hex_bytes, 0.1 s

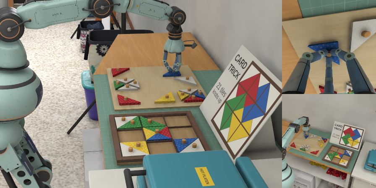R 164 808 2019, 0 100 0, -48 0 -88, 8, tips 0 -12 146, 11 6 146, -10 6 146. Base. Camera 842, 1 42 91, 100 -2 0

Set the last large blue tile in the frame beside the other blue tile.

8007FF7C3800800800FFF800800800800800800800800800800800800
